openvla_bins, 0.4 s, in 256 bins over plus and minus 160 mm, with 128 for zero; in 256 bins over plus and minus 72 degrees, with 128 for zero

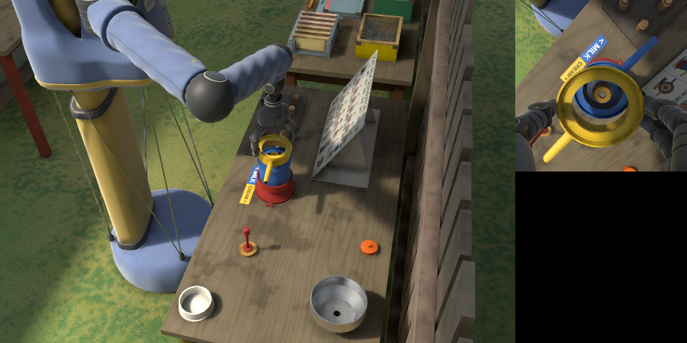R 58 -91 1913, 4 71 70, 89 -34 30, 115, tips 0 -71 177, 15 66 178, -15 67 178. Base. Camera 1507, -4 -71 -71

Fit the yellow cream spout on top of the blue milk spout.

129 133 138 129 132 131 169 128 128 128 128 128 128 128 128 128 128 128 128
